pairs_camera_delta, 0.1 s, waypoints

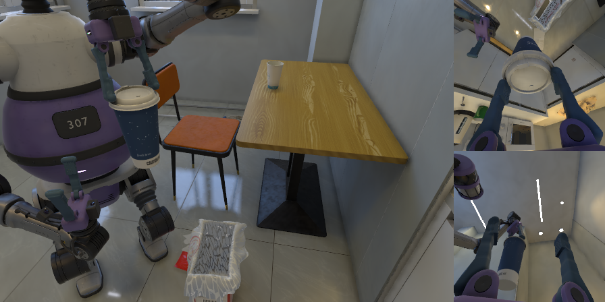R -345 55 567, 0 -84 -55, 24 53 -81, 100. L -185 -123 525, 17 91 37, 72 -38 58, 76. Camera 1261, 0 -83 -55

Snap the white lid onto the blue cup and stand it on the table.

R: position x=-17 y=+10 z=-5 rotation rx=-0.3 ry=-0.1 rz=+0.3 | L: position x=+22 y=-6 z=+13 rotation rx=+0.2 ry=+0.1 rz=+0.1 grip=-2
